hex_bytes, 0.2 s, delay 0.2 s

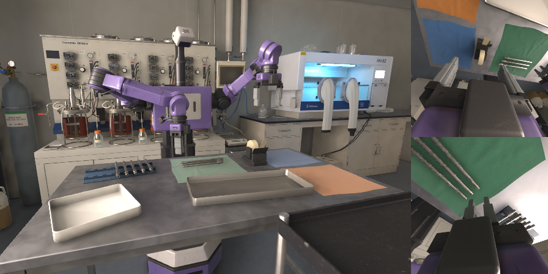R -112 253 945, 1 100 0, -23 0 -97, 21. L 267 49 972, 0 100 0, -96 0 -29, 94. Base. Camera 330, 0 20 98, 100 0 0

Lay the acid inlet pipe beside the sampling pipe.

6D98E280281280A9A7C54800800800800800800000800800800
